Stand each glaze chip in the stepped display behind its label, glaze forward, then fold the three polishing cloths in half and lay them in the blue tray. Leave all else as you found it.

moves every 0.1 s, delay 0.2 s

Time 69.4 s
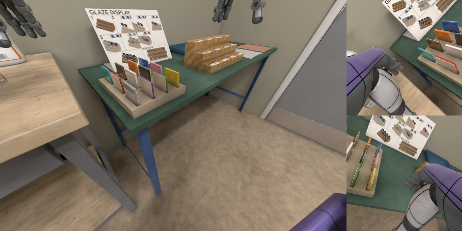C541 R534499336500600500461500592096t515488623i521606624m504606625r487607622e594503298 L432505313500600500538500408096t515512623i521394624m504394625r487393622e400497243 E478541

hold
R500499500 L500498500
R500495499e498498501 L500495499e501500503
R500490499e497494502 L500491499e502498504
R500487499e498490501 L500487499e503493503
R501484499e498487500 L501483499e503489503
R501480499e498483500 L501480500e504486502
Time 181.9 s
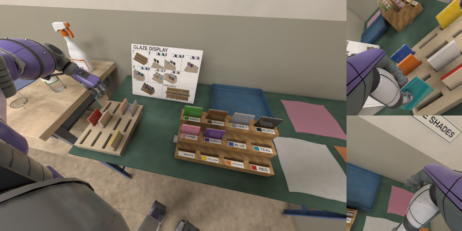C552 R614499294500600500546500589096t515488623i521606624m504606625r487607622e614505222 L403600367502599512402500519003t516464624i521445626m504447625r488449621e397531303 E528552

L542484486503490500500t500480492i499515494m500503499r501502499
L544485485504489500500
L546485484504489500500
L545486484503490500500
L545487484502490500500
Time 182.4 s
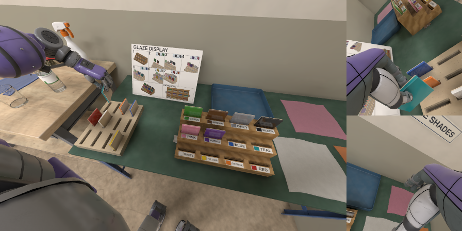C552 R614499294500600500546500589096t515488623i521606624m504606625r487607622e614505222 L421587361498598517400497504003t516463624i519445626m504446625r488449621e386528286 E528552

L544488485502490500500
L544488485503489501500
L545487484503489501500
L545487484502489500500
L545487484502489501500
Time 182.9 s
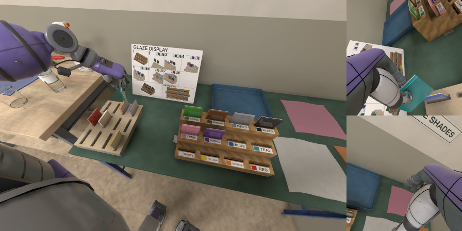C552 R614499294500600500546500589096t515488623i521606624m504606625r487607622e614505222 L445580353491597522402495483002t516463624i519445626m504446625r488449621e383527281 E528552

L544488484502490501500
L545489484502489501500t499480492r500501499
L544490484502489501500
L544491484502489500500
L545491484501488500500
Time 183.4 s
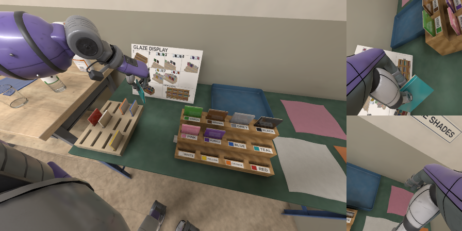C552 R614499294500600500546500589096t515488623i521606624m504606625r487607622e614505222 L469573344484596524407494464002t515463624i519445626m504446625r488449621e388526291 E528552

L546491484501488501500e543497545
L545492484501489501500
L545494483501489501500
L545497483501488500500
L545499484500488500500e564492528
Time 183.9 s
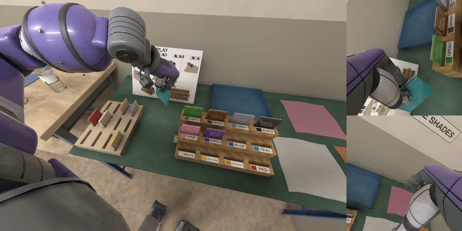C552 R614499294500600501546499589096t515488623i521606624m504606625r487607622e614505222 L494569336477595523417493445002t515463624i519445626m504446625r488448621e409526314 E528552

L545501483500488500500e566491522
L545502483500488499500e566495515
L545503483500488499500e564499509
L546502483500489499500e565488501
L545506484500490498500e558484496
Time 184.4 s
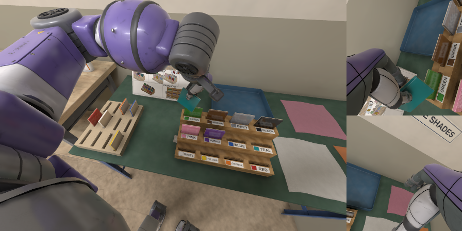C552 R614499294500600500546500589096t515488623i521606624m504606625r487607622e614505222 L518568326472595517432494427002t515463624i519445626m504446625r488448621e444524328 E528552

L544510485500490497500t499481492i501516493r500501499e553487492
L543512485499490496500e550492489
L543511486500491496500e546498487
L543511486500491496500i498512495m501504498
L543511485499491496500
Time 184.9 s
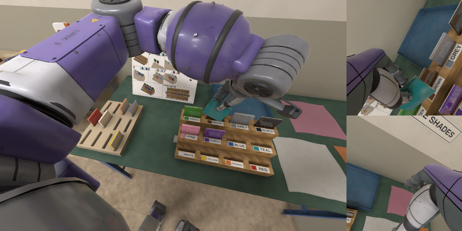C552 R614499294500600500546500589096t515488623i521606624m504606625r487607622e614505222 L543572317473596511449495414003t515463624i522446626m504446625r487446621e476518326 E528552

L542514485499493496500
L542516486500495495500
L541517487501496494500i500514494
L541517487501496494500
L539516488500497494500
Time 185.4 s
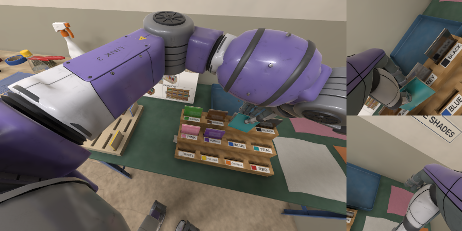C552 R614499294500600500546500589096t515488623i521606624m504606625r487607622e614505222 L567580309478597506462497408003t514463624i520446626m504446625r487446621e499524316 E528552

L535514489500498495500i499512495e523521476
L530514491500498496500e520521477
L523513493500498496500
L515513496
L507513498
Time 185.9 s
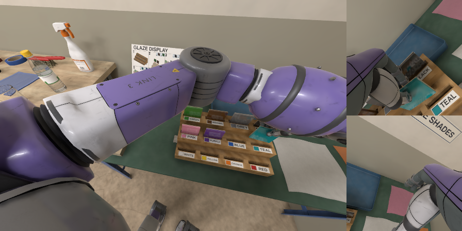C552 R614499294500600500546500589096t515488623i521606624m504606625r487607622e614505222 L587589303486599505468500405003t514463624i522446626m504445625r487446621e514534302 E528552

L502508499
Le500506499
hold
L500500501
hold
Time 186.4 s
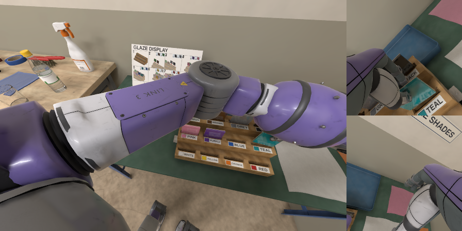C552 R614499294500600500546500589096t515488623i521606624m504606625r487607622e614505222 L592594301489599505468501405003t514463624i522446626m504445625r487446621e517538298 E528552

L500500500500499500500
L500500500500498500500
L500502499501496499500t501480493m500504498
L501504499502494498500
L501504499502494499500
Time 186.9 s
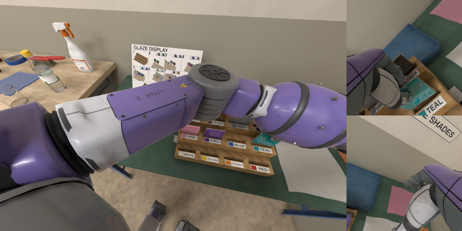C552 R614499294500600500546500589096t515488623i521606624m504606625r487607622e614505222 L592594302489599505471502404003t514463624i522446626m504445625r487446621e517539298 E528552

L501504499501495499500
L500505500
L500505500
L500505500
L500505500e500507498
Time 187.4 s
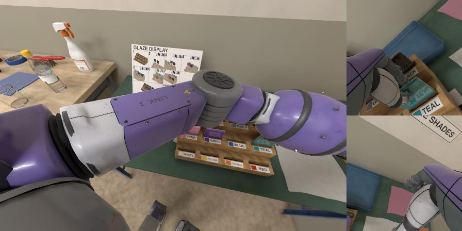C552 R614499294500600500546500589096t515488623i521606624m504606625r487607622e614505222 L592597301491599506479504402003t515463624i522446626m504445625r487446621e519541295 E528552

L500505500e500509498
L500505500e500507498
L500505500e500505499
L500505500
L500505500
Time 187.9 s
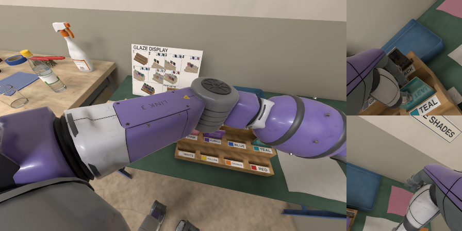C552 R614499294500600500546500589096t515488623i521606624m504606625r487607622e614505222 L592600301490599506478504402003t515463624i522446626m504445625r487446621e518544294 E528552

L500504500
L500505500
L500504500
hold
L500500500
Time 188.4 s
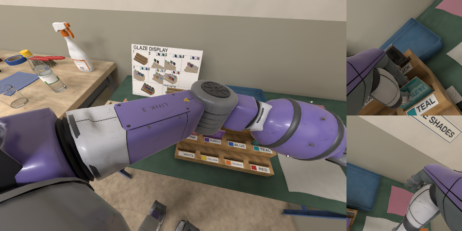C552 R614499294500600500546500589096t515488623i521606624m504606625r487607622e614505222 L592602301491599507478504402003t514463624i522446626m504445625r487446621e518546294 E528552

hold
hold
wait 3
L499500500t502482493
L499500498t501492497i499505498m500501499r500502499
L499499497t499500500i500499500m500499500r500499500
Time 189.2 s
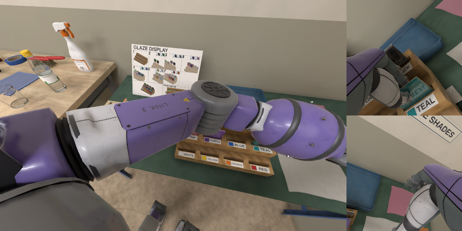C552 R614499294500600500546500589096t515488623i521606624m504606625r487607622e614505222 L592602301491599506478504402003t515463624i522446626m504445625r487446621e518546293 E528552

L500499497t500501500i500499500
Lt500501500i500498500m500498500r500498500
L500498499t500502500i500498500m500498500r500497500
Lt500504500i500496500m500496500r500496500
Li500495500m500495500r500494500
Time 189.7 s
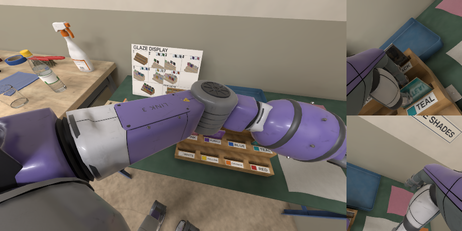C552 R614499294500600500546500589096t515488623i521606624m504606625r487607622e614505222 L592601300491599506479504402007t515466624i522444626m504444626r487444621e518546293 E528552

Lt500502500
hold
L500499500
L500493500
L500485500
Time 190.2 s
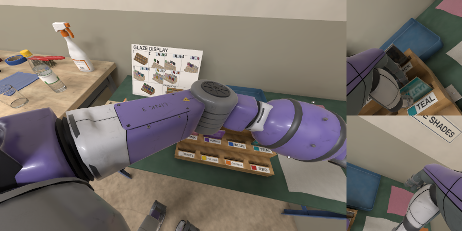C552 R614499294500600500546500589096t515488623i521606624m504606625r487607622e614505222 L592601300491599506478504402016t515469624i521438626m504438625r487438621e518546294 E528552

L498476501
L494470502500502500500
L480473505500506500500
L465480510500511500500t500501500i500498500m500498500r500498500e467491540
L457483513500514500500t500507500i500492500m500492500r500492500e458484544
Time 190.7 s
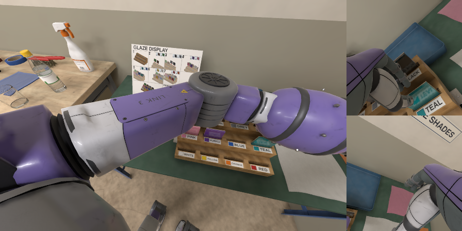C552 R614499294500600500546500589096t515488623i521606624m504606625r487607622e614505222 L591591300491599507477504403016t515469624i521438626m504438625r487438621e517541297 E528552

L454485513499514500500t500508500m500492500r500492500e454480541
L456488513499514500500e452485535
L456490516499515501500e448490531
L456493519499515501500e443494527
L456496522499514500500e440496522
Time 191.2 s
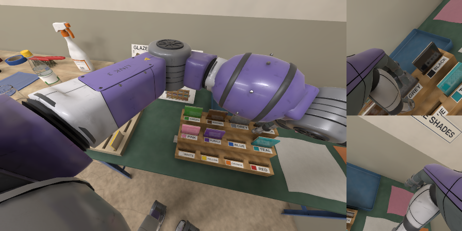C552 R614499294500600500546500589096t515488623i521606624m504606625r487607622e614505222 L569582307494599509455505411031t515476624i521430626m504430625r487430621e495534318 E528552

L456497523499514500500e435502517
L457496523499515500500
L458498523499514500500
L458500523498513500500
L459501523498513500500
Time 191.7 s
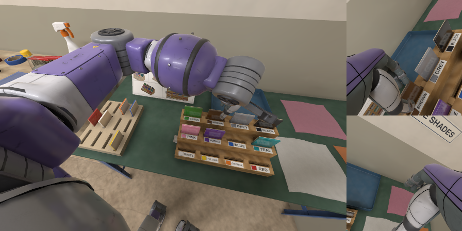C552 R614499294500600500546500589096t515488623i521606624m504606625r487607622e614505222 L545578318497600509431505427032t515477624i521430626m504430625r487429621e461532329 E528552

L459502524499514500500
L458503524499514500500e442494482
L458504523499513500500
L457506521499513500500
L456509520499513501500
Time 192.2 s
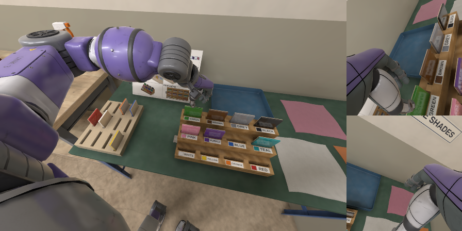C552 R614499294500600500546500589096t515488623i521606624m504606625r487607622e614505222 L522579331500600507415504448032t515477624i521430626m504430625r487429621e426532323 E528552

L456510520499513501500
L458510519499513500500
L458512518499513500500
L457513517499513501500
L457514515499512501500
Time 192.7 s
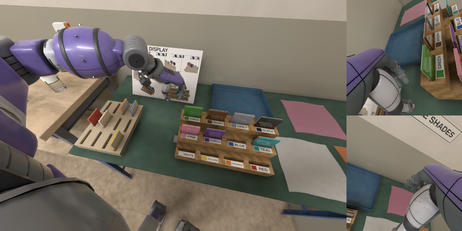C552 R614499294500600500546500589096t515488623i521606624m504606625r487607622e614505222 L498583342501600505405503470032t515477624i521430626m504430625r487429621e404531310 E528552

L457515514499512501500
L456516513499512501500
L457516513499512501500
L458516513499512501500
L458516513499512501500
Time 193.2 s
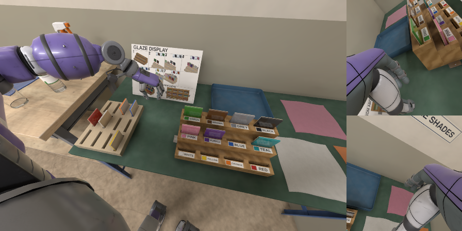C552 R614499294500600500546500589096t515488623i521606624m504606625r487607622e614505222 L474591350502600503400502492032t515477624i521430626m504430625r487429621e396531301 E528552

L458516512499511501500
L459518511500511501500
L468522509500509501500e506503507
L479525506500506501500
L490525504
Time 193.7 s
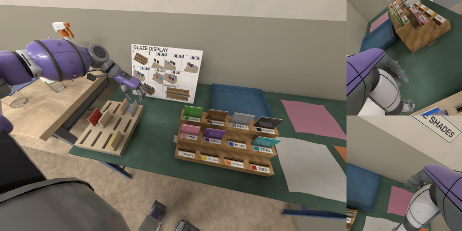C552 R614499294500600500546500589096t515488623i521606624m504606625r487607622e614505222 L451600357501600501401501514032t515477624i521430626m504430625r487429621e395532301 E528552

L497525501
L500519500500500501500
L500512500
L500507500
L500502500
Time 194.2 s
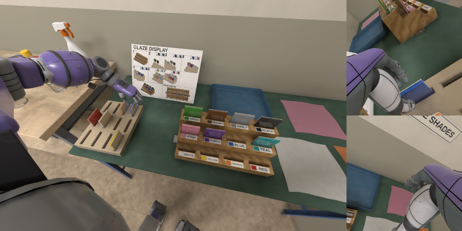C552 R614499294500600500546500589096t515488623i521606624m504606625r487607622e614505222 L445613359501600500402500519032t515477624i521430626m504430625r487429621e399536304 E528552

hold
hold
Lt500494500i500507500m500505500r500505500
hold
Lt500494500i500507500m500505500
Lt500495500i499507499m500506500r500505500
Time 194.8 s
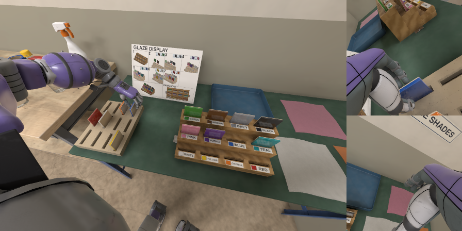C552 R614499294500600500546500589096t515488623i521606624m504606625r487607622e614505222 L445615359500600501402500519027t515474624i522433626m504432626r487432621e399536305 E528552

Lt500496500i500507499m500505500r500505500
Lt500496500i500507500m500506500r500505500
Lt500495500i500505500m500506500r500505500
Lt500495500i500505500m500506500r500505500
Lt500495500i500505500m500506500r500505500
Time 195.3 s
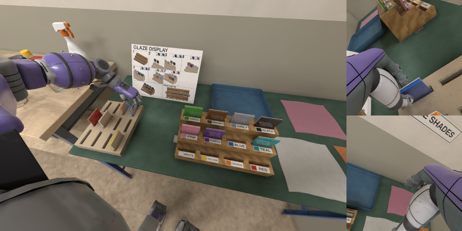C552 R614499294500600500546500589096t515488623i521606624m504606625r487607622e614505222 L445615359500600501402500519010t515467624i521444626m504440626r487439621e399536305 E528552

Lt500500499i500501500m500506500r500505500
Lt501494498i499504498m500501499r500508500
Lt502485495i499508496m500502498
Lt502476492i499511495m500503497r501505499
Lt503475490i499511495m500505497r501505498
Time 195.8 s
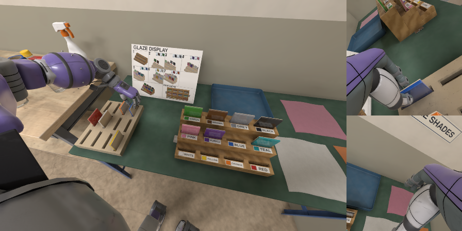C552 R614499294500600500546500589096t515488623i521606624m504606625r487607622e614505222 L445615359500600501402500519005t515466625i521447626m504446626r487447622e399536305 E528552

Lt502476491
Li499512495
Lt502478491r502506497
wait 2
L500492500
L500484500
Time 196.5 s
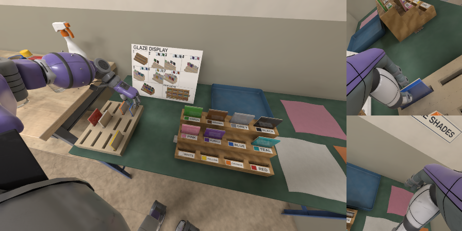C552 R614499294500600500546500589096t515488623i521606624m504606625r487607622e614505222 L445615359500600501402500519003t515464624i521447625m503446625r487447622e399536305 E528552

L500474500
L501466500
L502460499500499500500i499514494m501504498r500503498
L505458497500498500500
L518465491500493499500
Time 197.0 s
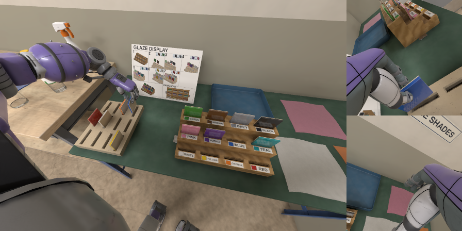C552 R614499294500600500546500589096t515488623i521606624m504606625r487607622e614505222 L446602359500600501402500519003t516464624i521445626m504447625r488449621e397533302 E528552

L532474484501489498500
L538480481502487498500
L539480481502486498500
L538481480501486498500
L539481480501487498500
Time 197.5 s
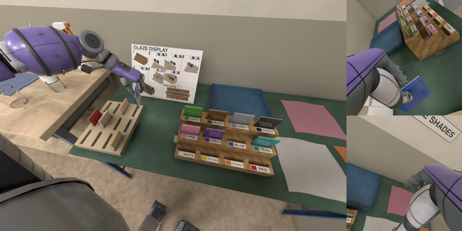C552 R614499294500600500546500589096t515488623i521606624m504606625r487607622e614505222 L460586352501600503400501501003t516464624i521446626m504446625r487449621e391529296 E528552

L540482480502486498500t500479492m500504499r501502499
L540483480502486498500
L541483479501486499500
L540483480501486499500e514499519
L541485480501486498500e520498523
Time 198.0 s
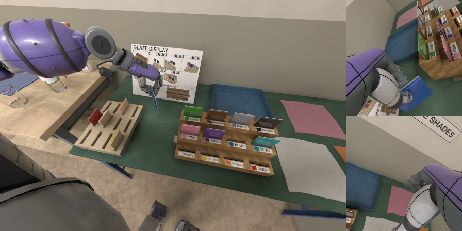C552 R614499294500600500546500589096t515488623i521606624m504606625r487607622e614505222 L481576341502600508403504476003t516464624i521446626m504446625r488448621e391528296 E528552

L541488480501486498500e525499527
L542490480501486499500e534500533
L543490481501487499500
L544491481501487499500
L543492481501487500500
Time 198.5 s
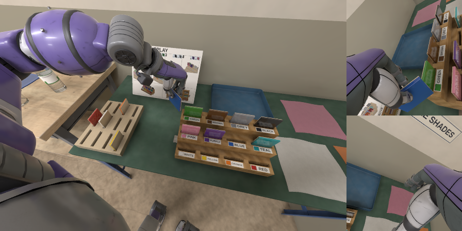C552 R614499294500600500546500589096t515488623i521606624m504606625r487607622e614505222 L504569330502599511412506452003t516464624i521446626m504446625r488448621e404527310 E528552

L544497480500487500500t499479492
L543501482500487499500e565498522
L544503482500488499500e568497515
L545503482500488499500e568499509
L545505481499488499500e567501503
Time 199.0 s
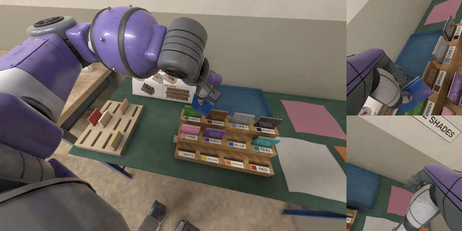C552 R614499294500600500546500589096t515488623i521606624m504606625r487607622e614505222 L528567320499599512427508433003t515464624i521446626m504446625r488448621e436527327 E528552

L544506482499489499500
L543509482499489499500
L542512483498489498500
L542515484498489498500
L538518486498489498500e544509482
